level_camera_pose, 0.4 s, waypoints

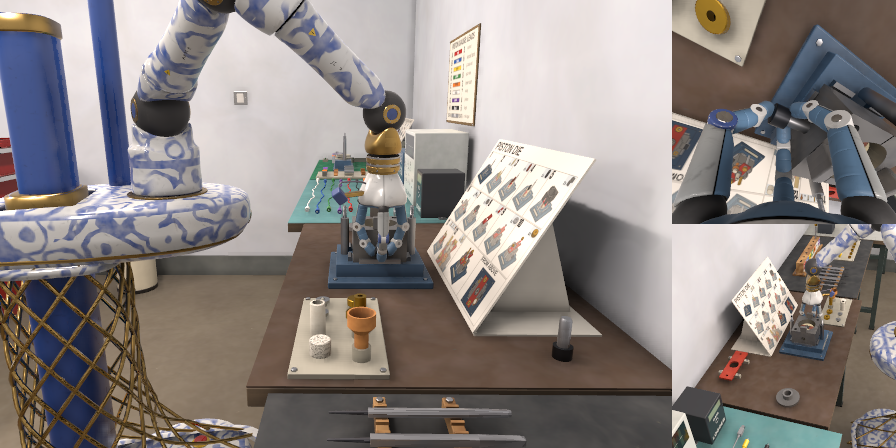R 83 261 862, 0 100 6, 3 -6 100, 21, tips 0 -21 147, 15 8 146, -15 8 146. Base. Camera 337, 0 24 97, 100 1 0
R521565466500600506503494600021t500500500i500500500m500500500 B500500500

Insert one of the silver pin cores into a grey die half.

R521565466500600506504494600006t500506498i497496498m502497499
